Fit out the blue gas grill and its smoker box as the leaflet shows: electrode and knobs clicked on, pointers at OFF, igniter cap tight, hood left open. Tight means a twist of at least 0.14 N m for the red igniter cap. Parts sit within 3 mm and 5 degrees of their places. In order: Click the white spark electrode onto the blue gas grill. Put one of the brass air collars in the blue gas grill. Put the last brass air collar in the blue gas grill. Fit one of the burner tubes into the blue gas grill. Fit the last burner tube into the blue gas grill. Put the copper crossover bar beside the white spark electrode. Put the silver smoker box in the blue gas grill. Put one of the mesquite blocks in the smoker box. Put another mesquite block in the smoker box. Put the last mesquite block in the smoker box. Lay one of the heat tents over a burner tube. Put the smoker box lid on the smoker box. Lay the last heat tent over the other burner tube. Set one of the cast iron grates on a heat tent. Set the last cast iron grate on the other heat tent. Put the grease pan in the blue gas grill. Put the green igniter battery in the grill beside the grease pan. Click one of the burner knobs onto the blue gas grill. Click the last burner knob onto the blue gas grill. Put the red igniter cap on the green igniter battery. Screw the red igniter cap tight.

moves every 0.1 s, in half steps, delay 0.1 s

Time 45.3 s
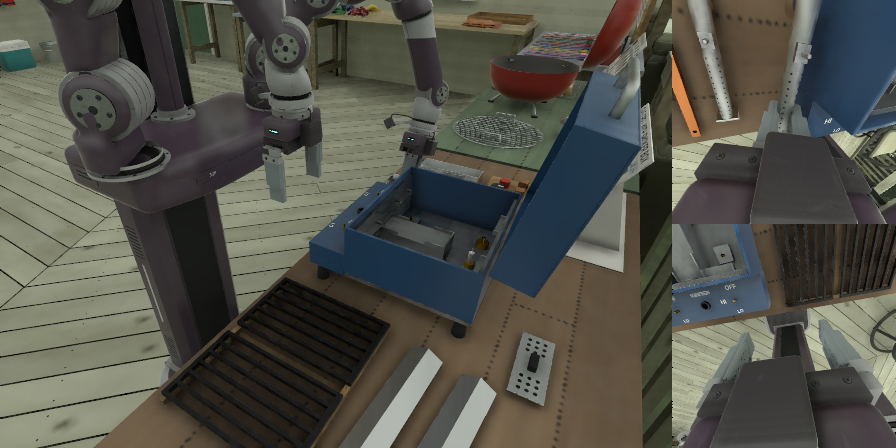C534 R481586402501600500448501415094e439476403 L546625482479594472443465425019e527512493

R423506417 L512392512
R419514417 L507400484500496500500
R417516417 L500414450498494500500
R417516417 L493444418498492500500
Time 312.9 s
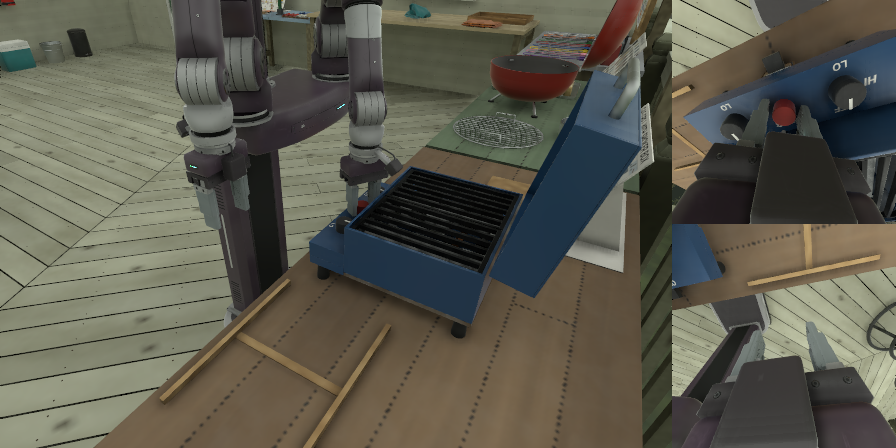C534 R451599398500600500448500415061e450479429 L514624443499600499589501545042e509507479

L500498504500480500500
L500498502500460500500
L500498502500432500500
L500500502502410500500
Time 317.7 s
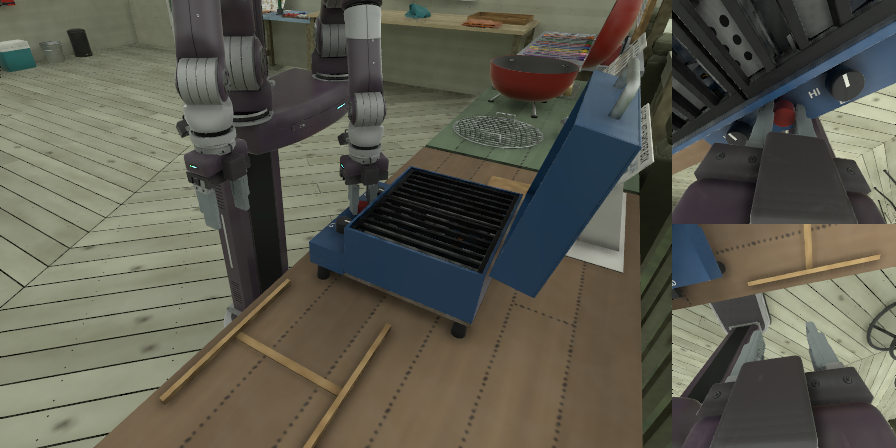C534 R451599398500600500448500415061e450480429 L514624443500600500402500480030e508507478

L500496500498602500500
L500496500498602500500
L500496500498602500500
L498496500498602500500
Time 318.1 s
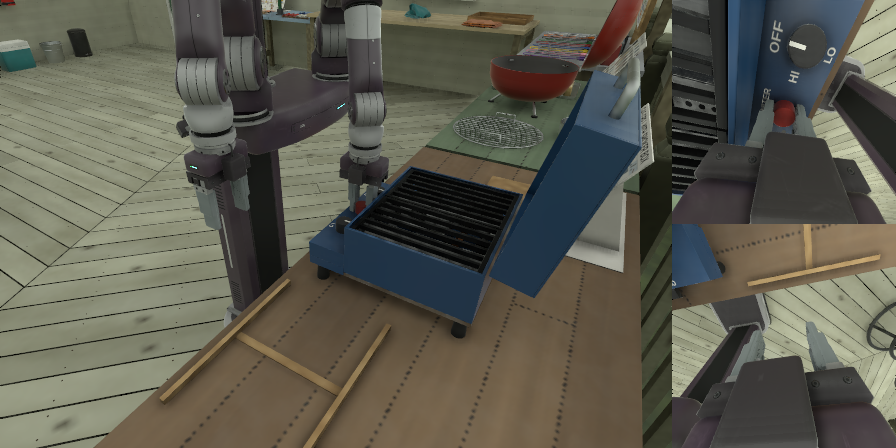C534 R451599398500600500448500415061e450480429 L515624443500600500415500553030e508507478

L498496500498602500500
L498496500498602500500
L498496500498604500500
L498496500498602500500
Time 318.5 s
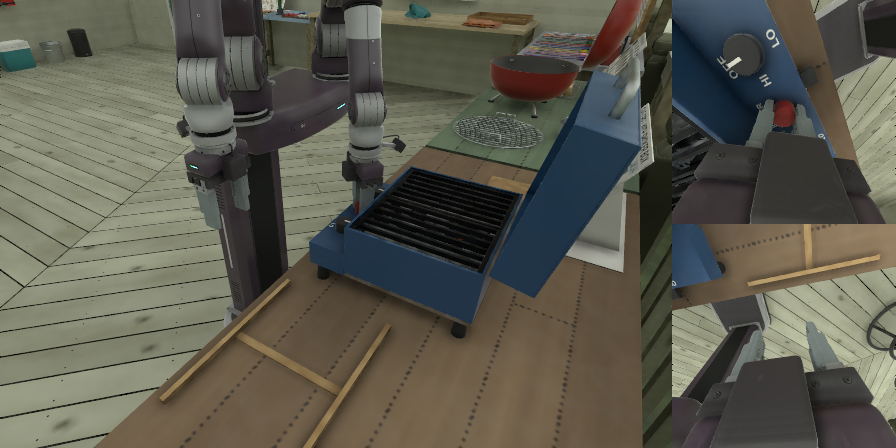C534 R451599398500600500448500415061e450480429 L515624443500600500476500597030e508507478

L498496500498602500500
L498496500498602500500
L498496500498602500500
L498496502498600500500
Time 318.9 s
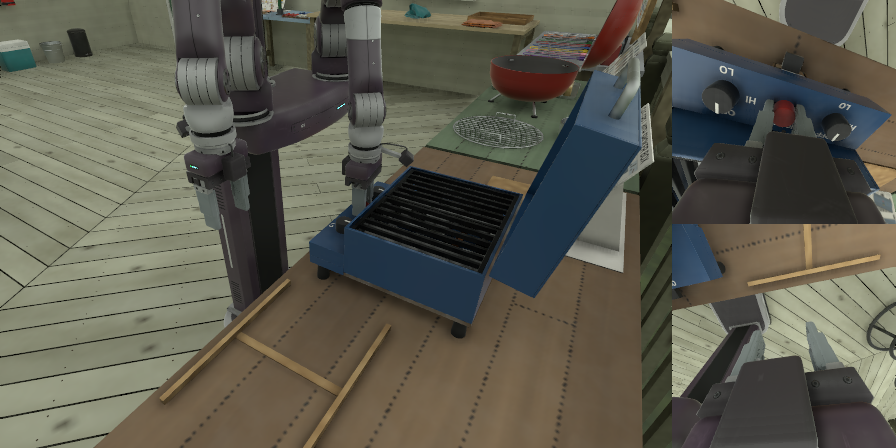C534 R451599398500600500448500415061e450480429 L515624443500600500550500586030e508507478

L498496502498584500500
L498496502498562502500
L498496502498534502500
hold
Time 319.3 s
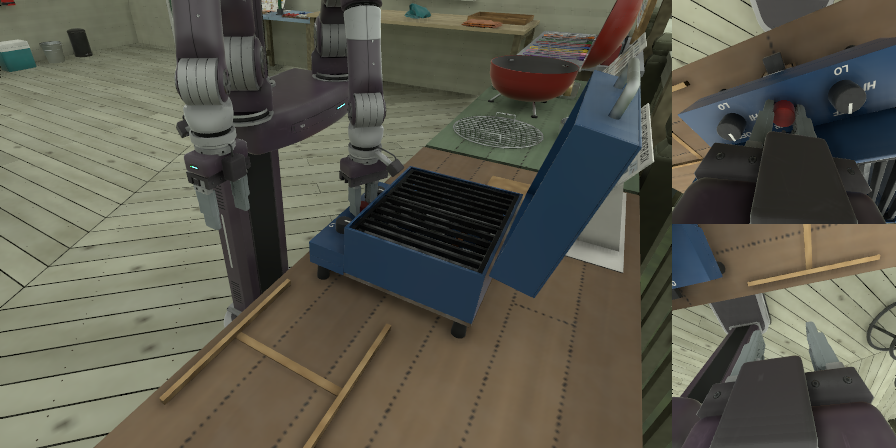C534 R451599398500600500448500415061e450480429 L515624443500600500588500547030e508507478

hold
L498496502498500500512
hold
hold
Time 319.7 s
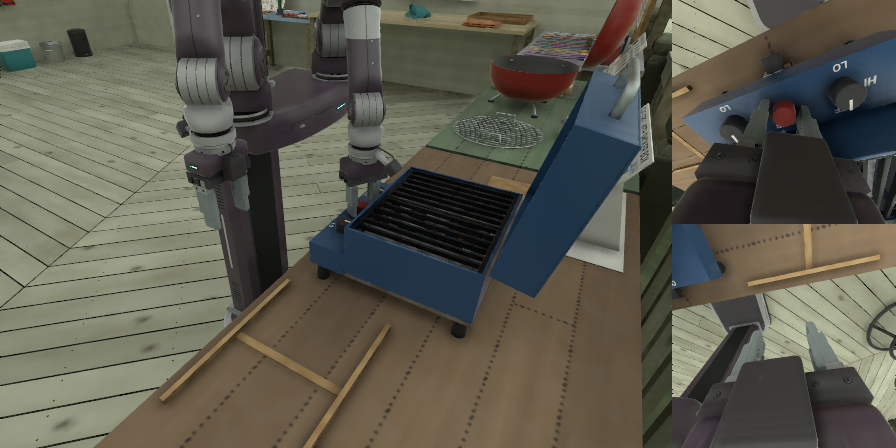C534 R451599398500600500448500415061e450480429 L514624443500600500589500545042e508507478

L500498502500498502500
L502498502500496502500
L502498502500480500500
L500498502500460500500
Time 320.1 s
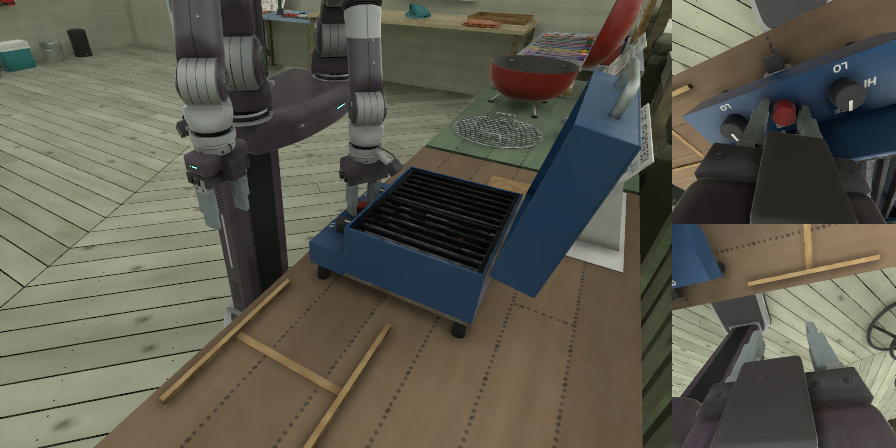C534 R451599398500600500448500415061e450480429 L515624443500600499588501548042e508507479

L498498502500432500500
L500500502500410500500
L500500504500400500500
L500498504500398500500
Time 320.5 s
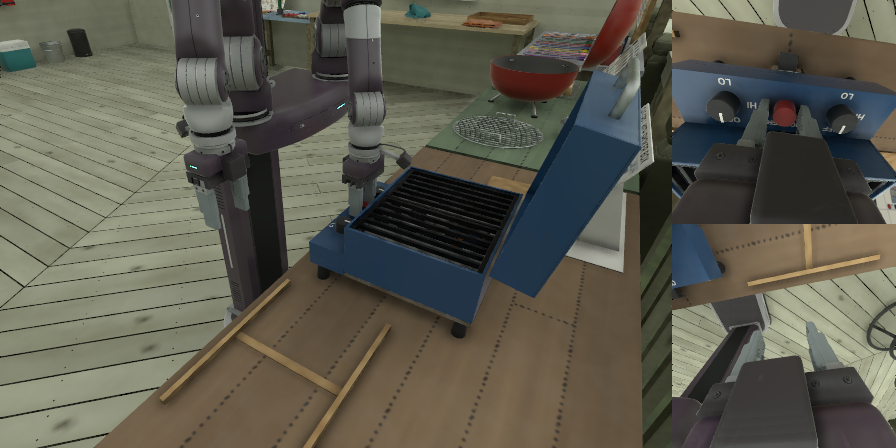C534 R451599398500600500448500415061e450480429 L514624443500600499550501587042e508507479

L500498502500398502500
L500498502500398502500
L500498502502398500500
L500498502502398500500
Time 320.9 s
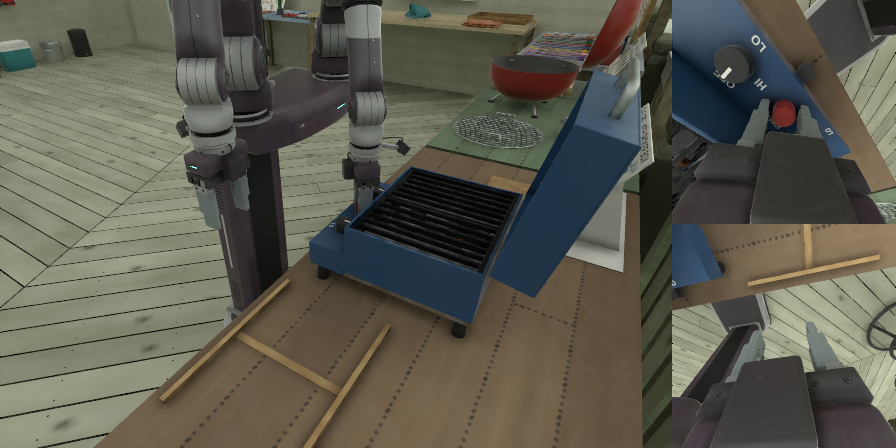C534 R451599398500600500448500415061e450480429 L514624443499600499476501597042e509507479

L500498502500398500500
L500498502500398500500
L500498502500398500500
L500500502500398502500
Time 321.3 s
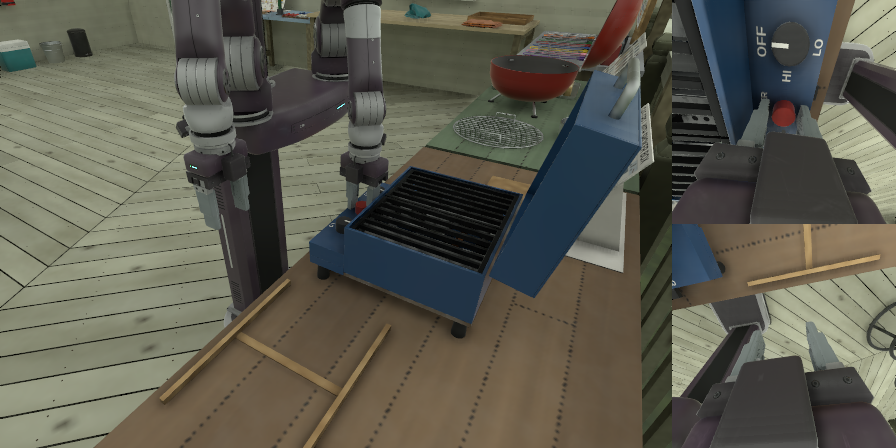C534 R451599398500600500448500415061e450480429 L514624443500600499415500553042e508507479

L500500502500398502500
L500498502500398500500
L500498502500398500500
L500498502500398500500
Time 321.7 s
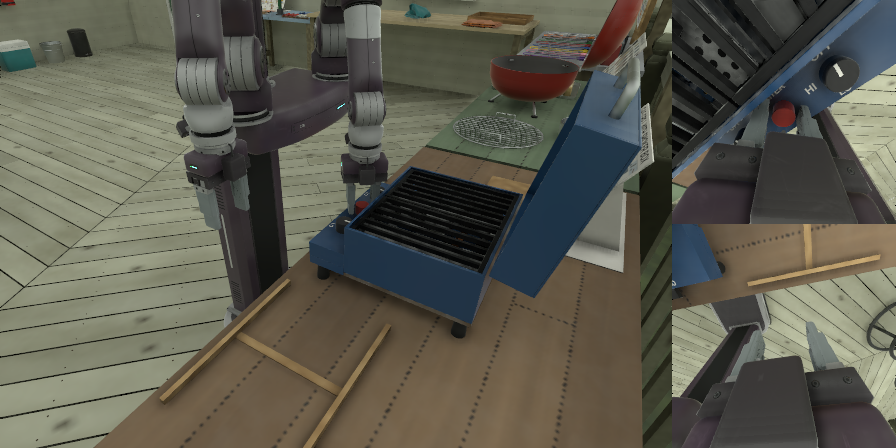C534 R451599398500600500448500415061e450480429 L515624443500600499402500480042e508507479

L500498502500398502500
L500498502500398502500
L500498502500398500500
L500498502500398500500
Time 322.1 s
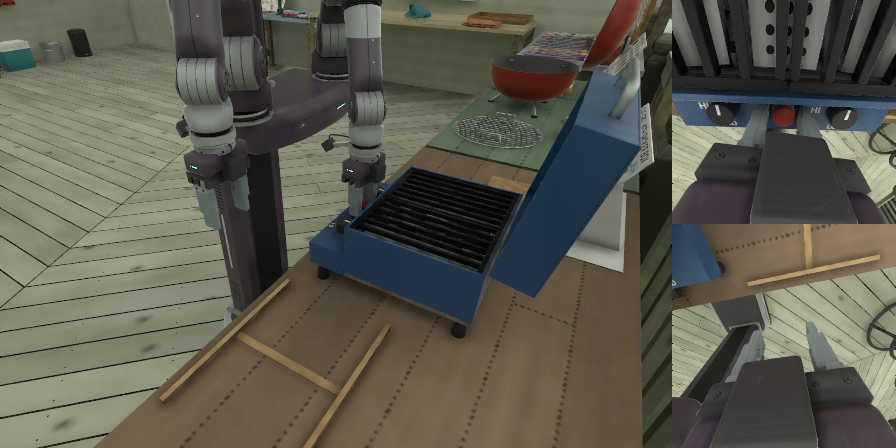C534 R451599398500600500448500415061e450480429 L515624443500600499444499417042e508507479

L498498502500398502500
L500500502500402502500
L500500502500418500500
L500498502500438500500
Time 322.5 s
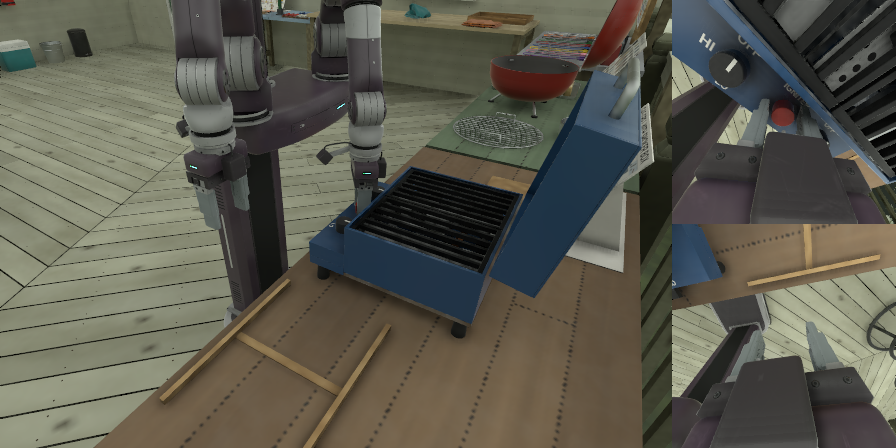C534 R451599398500600500448500415061e450480429 L515624443500600499514500401042e508507479

L500498502500466500500
hold
hold
hold
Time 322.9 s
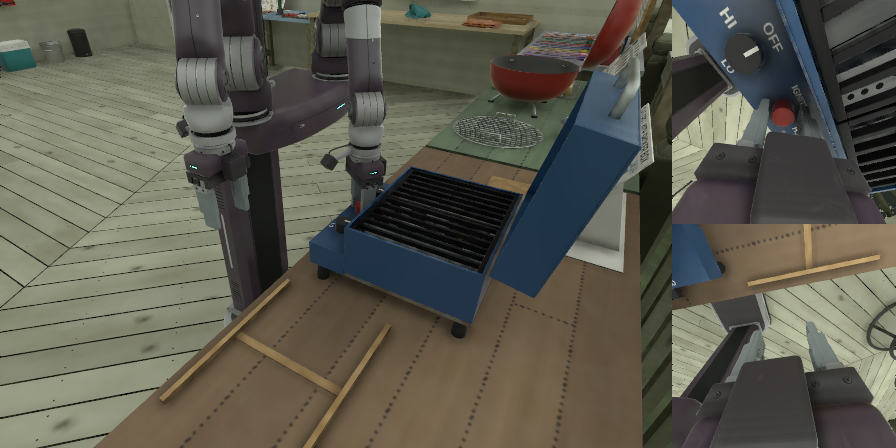C534 R451599398500600500448500415061e450480429 L515624443500600500535500406042e508507479

L500498502500500500460
L500498502500500500460
L500498502500500500467
hold
L500498500498510500500
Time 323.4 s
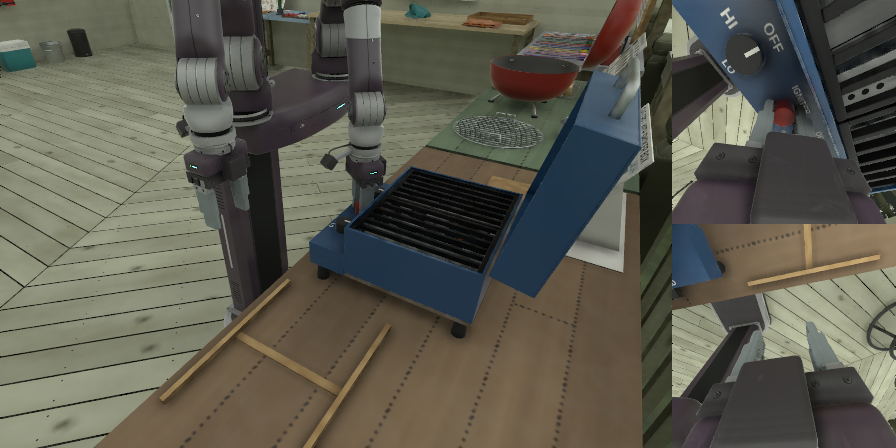C534 R451599398500600500448500415061e450480429 L514624443500600500535500406030e508507479

L500498500498528500500
L500498500500554500500
L500498500498582500500
L500498500498598500500
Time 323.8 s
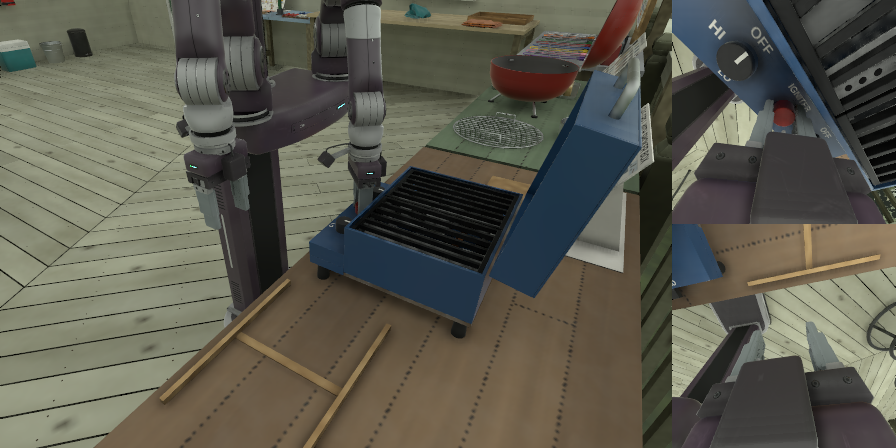C534 R451599398500600500448500415061e450480429 L514624443500600500515500401030e508507479

L500498500498602500500
L500498500498602500500
L500498500498604500500
L500498500498604500500
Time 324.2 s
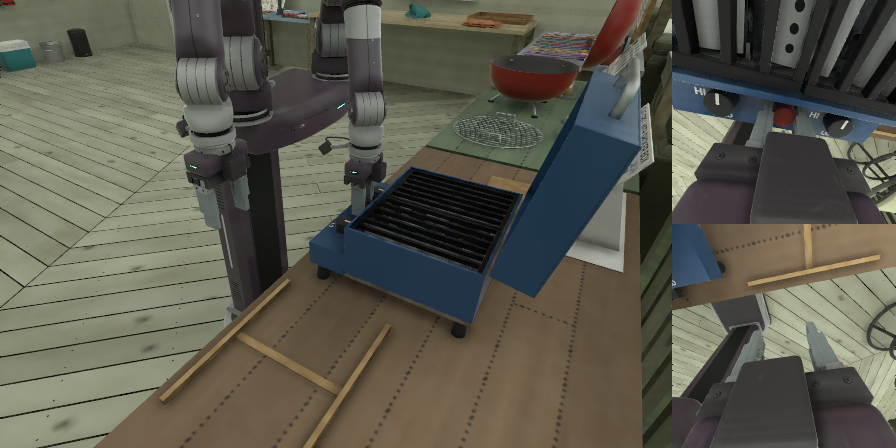C534 R451599398500600500448500415061e450480429 L514624443500600500444500417030e508507479

L500498500498602500500
L500498500498602500500
L500498500498602500500
L500498500498602500500
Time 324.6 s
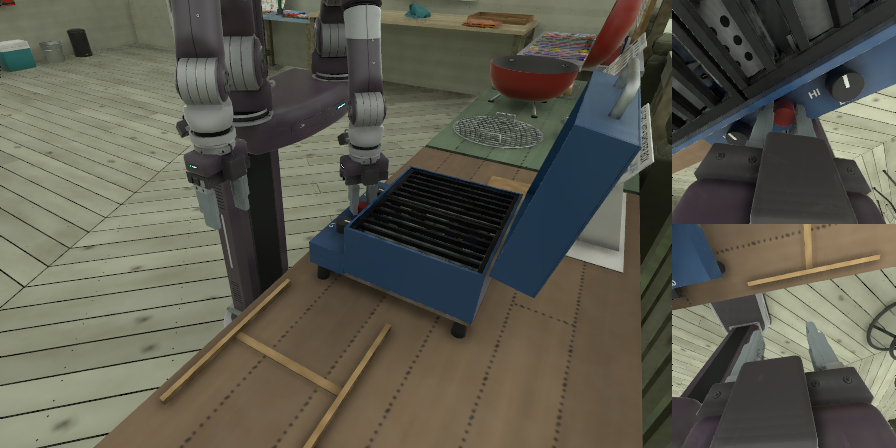C534 R451599398500600500448500415061e450480429 L514624443500600500402500480030e508507479

L500498500498602500500
L500496500498604500500
L500496500498604500500
L500496500498602500500
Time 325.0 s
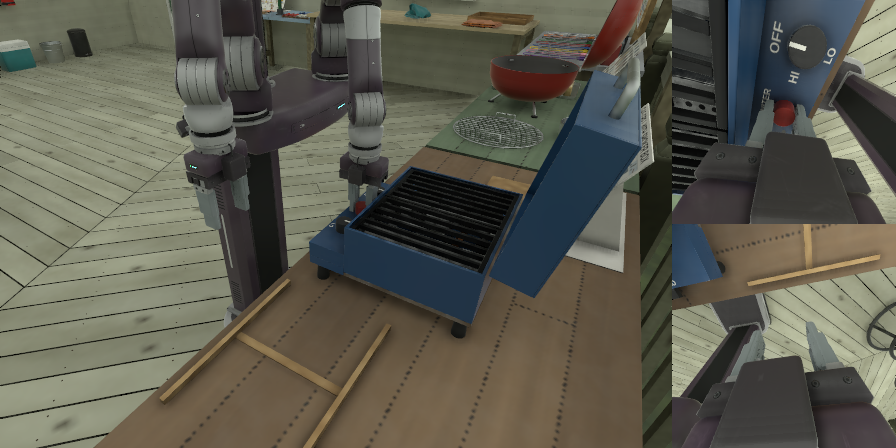C534 R451599398500600500448500415061e450480429 L515624443500600500415500553030e508507479

L500496500498602500500
L500496500498602500500
L500496500498602502500
L500496500498602502500
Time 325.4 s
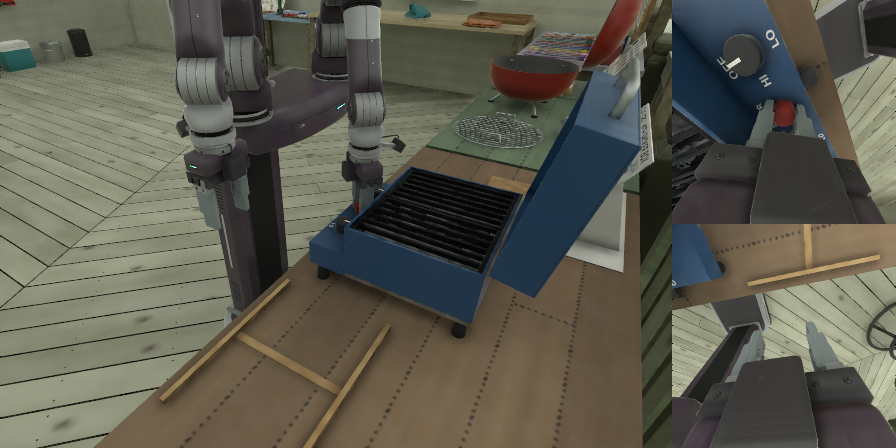C534 R451599398500600500448500415061e450480429 L515624443500600500476500597030e508508479

L500496500498602500500
L500496500498602500500
L500496500498604500500
L500496500498596500500
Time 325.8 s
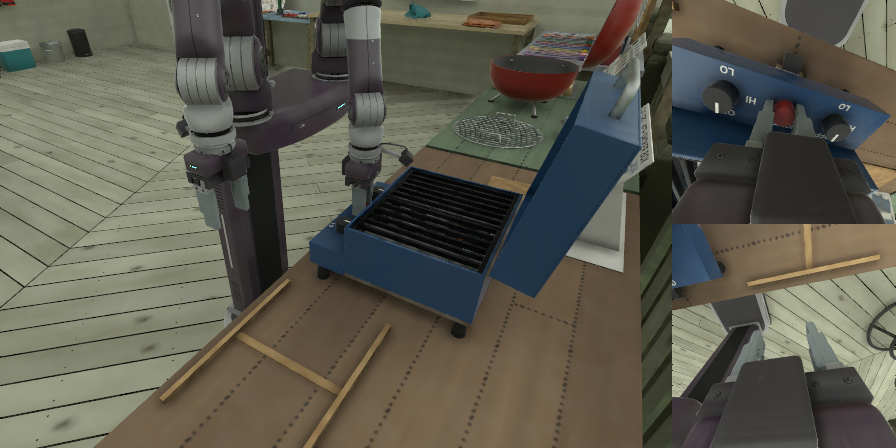C534 R451599398500600500448500415061e450480429 L515624443500600500549500587030e508508479

L498496502498576500500
L498498502498550500500
L498498502500524500500
hold
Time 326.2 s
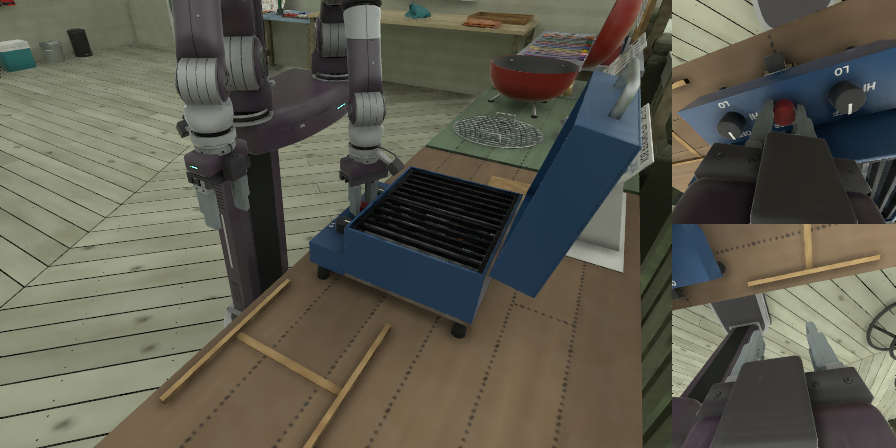C534 R451599398500600500448500415061e450480429 L515624443500600500587500549030e508507479

hold
L498498502498502502513
hold
L500498504500502500500
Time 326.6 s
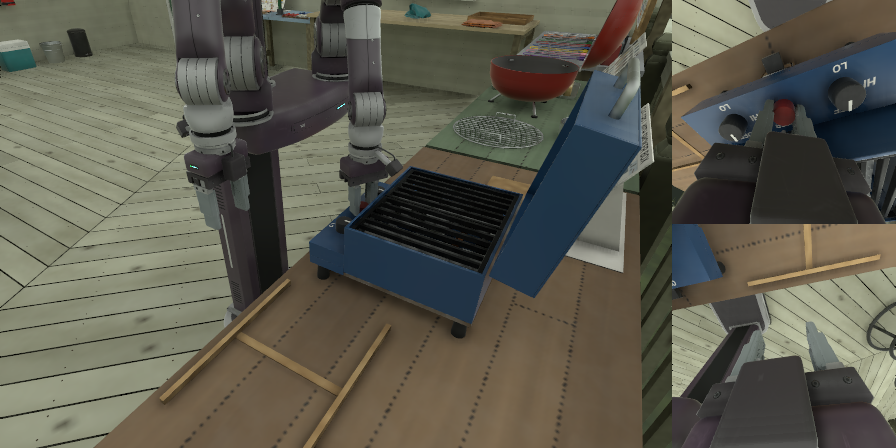C534 R451599398500600500448500415061e450480429 L515624443500600499589501546041e508507479

hold
hold
hold
L500490502
L500478502
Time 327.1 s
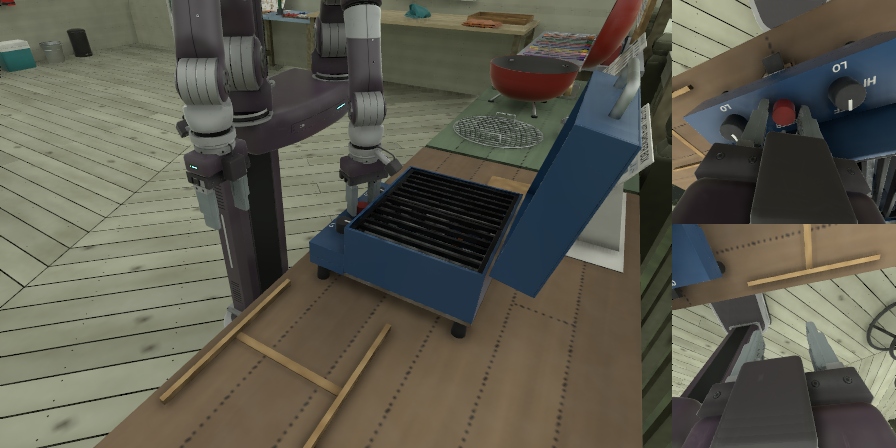C534 R451599398500600500448500415061e450480429 L514624443500600499589501545043e508507479

L500466502
L500460506500496500500
L505448522500474500500
L513438540500452500500
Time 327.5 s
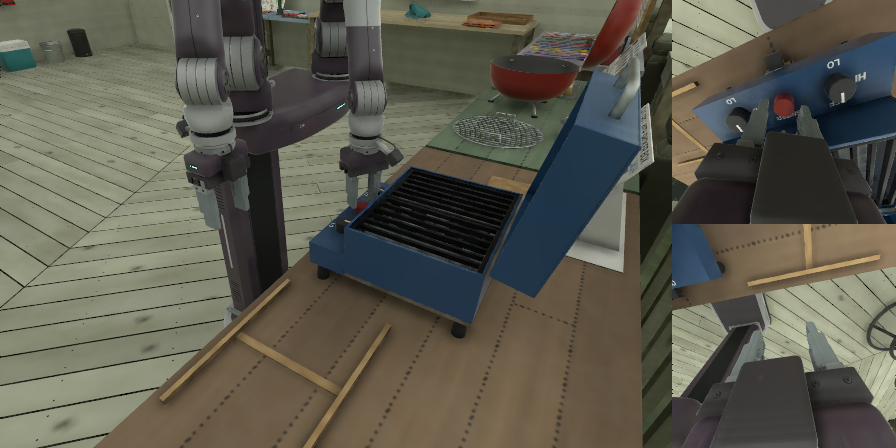C534 R451599398500600500448500415061e450480429 L514618443500600499589501546043e508503482

L518436553502442500500
L518440559502440500500
L520448565502440500500
L522454569502440500500
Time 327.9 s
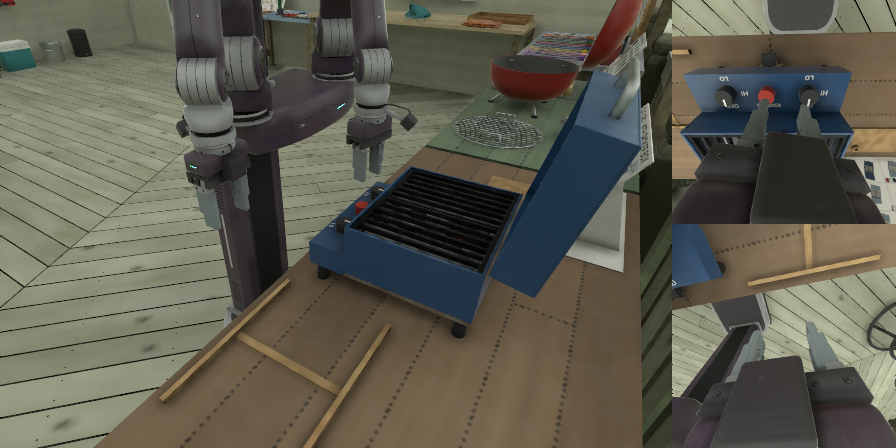C534 R451599398500600500448500415061e450480429 L518605453500600499564501577043e509491493

L526460573502438500500
L525464577502438500500
L525468581502440500500
L525472583502440500500
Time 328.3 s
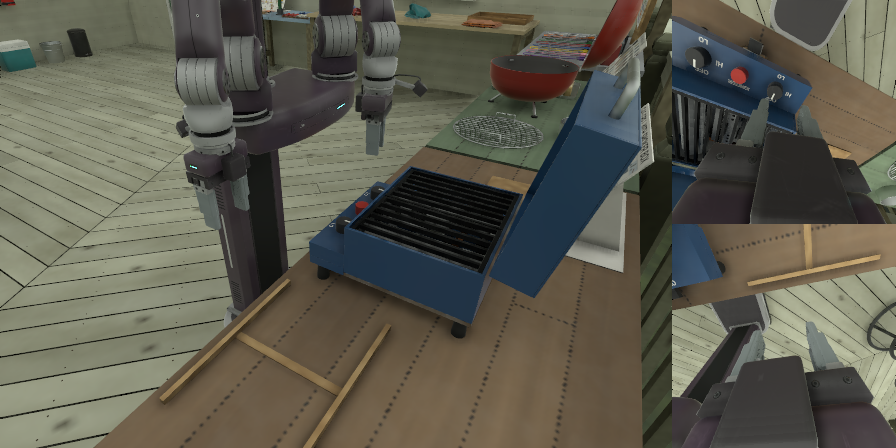C534 R451599398500600500448500415061e450480429 L523595470500600499519501598043e509480511

L523476581504444500500
L521478577504448500500
L516484559502460500500
L511490540502474500500
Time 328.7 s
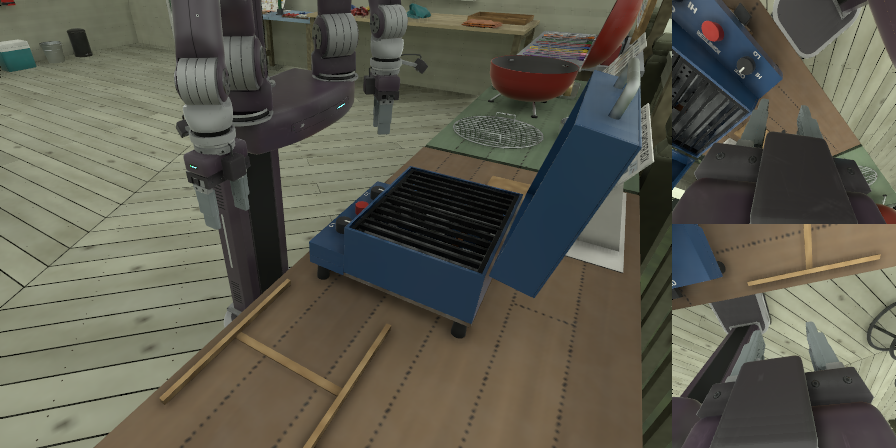C534 R451599398500600500448500415061e450480429 L527590485500600499483501598043e509476521

L505496520502488500500
hold
hold
L500498502
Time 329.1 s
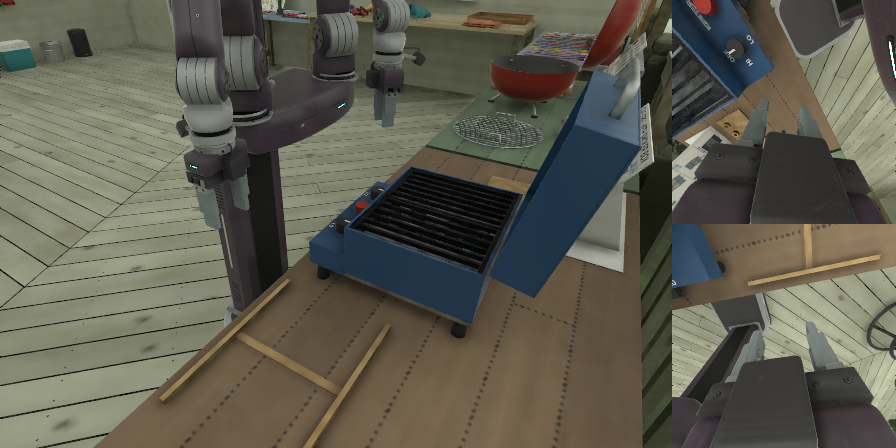C534 R451599398500600500448500415061e450480429 L528589490500600499471501596043e508475525

hold
hold
hold
hold
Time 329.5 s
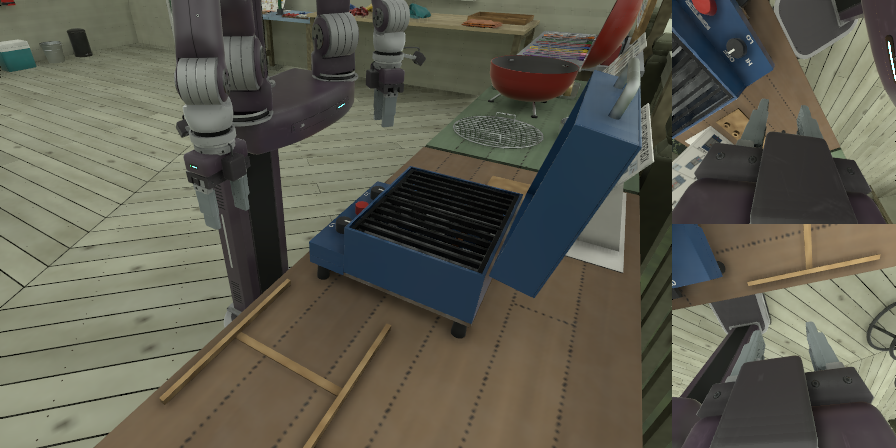C534 R451599398500600500448500415061e450480429 L528589490500600500471500596043e508475525

hold
hold
hold
hold
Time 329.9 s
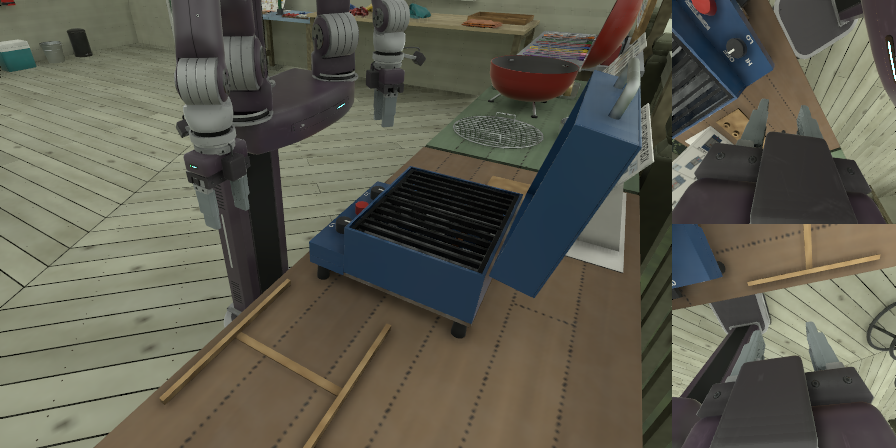C534 R451599398500600500448500415061e450480429 L528589490500600500471500596043e508475525

hold
hold
hold
hold
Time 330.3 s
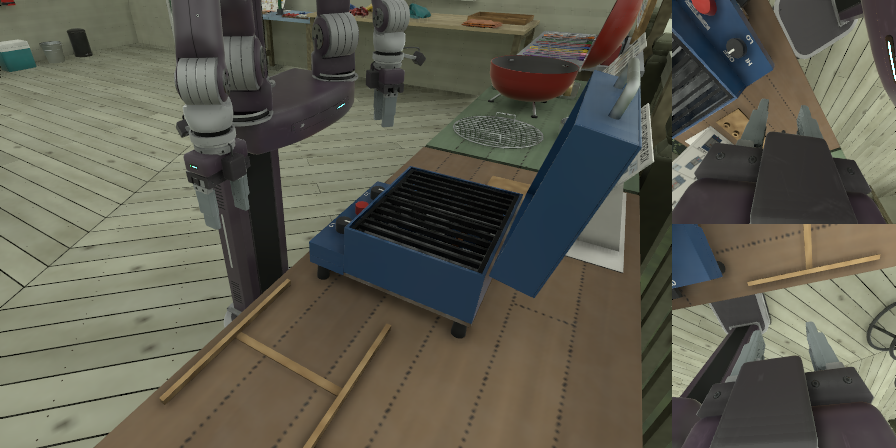C534 R451599398500600500448500415061e450480429 L528589490500600500471500596043e508475525

done
